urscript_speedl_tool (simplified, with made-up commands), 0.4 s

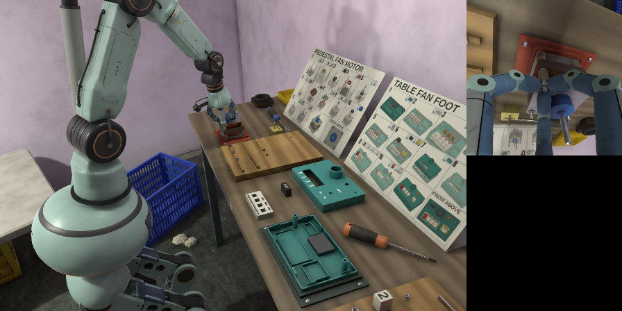R -85 552 1205, 10 98 19, -7 -18 98, 12, tips 0 -14 133, 12 7 133, -12 6 132. Base. Camera 633, -5 50 87, 100 9 0

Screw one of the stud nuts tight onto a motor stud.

speedl(in_tool([0.000, 0.000, 0.000, -0.01, 0.00, -0.02]), a=5)
rq_move(251)
set_thumb([0.000, 0.013, 0.000])
set_index([-0.010, -0.005, 0.000])
set_middle([0.010, -0.006, 0.000])
set_base([0.000, 0.000, 0.000])
